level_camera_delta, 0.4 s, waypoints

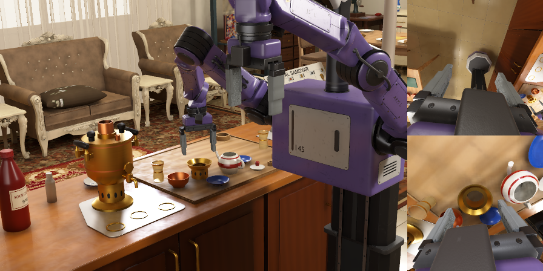R -40 645 1933, 0 100 -1, 96 0 27, 94. L 87 275 1088, 0 100 0, -68 0 74, 94. Base. Camera 1684, -1 29 96, 100 3 0

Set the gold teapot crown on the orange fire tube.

R500547499501500500501 L500500499 B500500500
